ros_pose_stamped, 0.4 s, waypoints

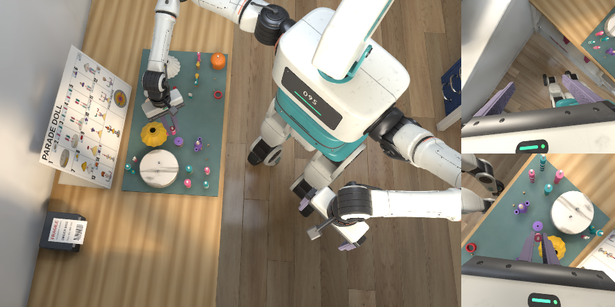R 405 -331 95, 5 22 -97, 97 -26 -1, 19. L 357 258 404, 0 0 -100, 0 -100 0, 128. Base. Camera 663 206 1436, -24 -23 -94, -73 69 2
right_pose: {position: {x: 0.4050, y: -0.3308, z: 0.0949}, orientation: {x: -0.788, y: -0.606, z: -0.086, w: 0.071}}
right_gripper: {position: 0.0187}
left_pose: {position: {x: 0.3570, y: 0.2579, z: 0.4038}, orientation: {x: -1.000, y: 0.000, z: 0.000, w: 0.001}}
left_gripper: {position: 0.1280}
base: {forward: 0.0000, left: 0.0000, turn_left: 0.000}

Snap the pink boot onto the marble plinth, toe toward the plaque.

right_pose: {position: {x: 0.4961, y: -0.3013, z: 0.0989}, orientation: {x: -0.863, y: -0.491, z: -0.100, w: 0.057}}
right_gripper: {position: 0.0000}
left_pose: {position: {x: 0.3569, y: 0.2578, z: 0.4032}, orientation: {x: -1.000, y: 0.000, z: 0.000, w: 0.000}}
base: {forward: -0.0001, left: 0.0000, turn_left: 0.000}
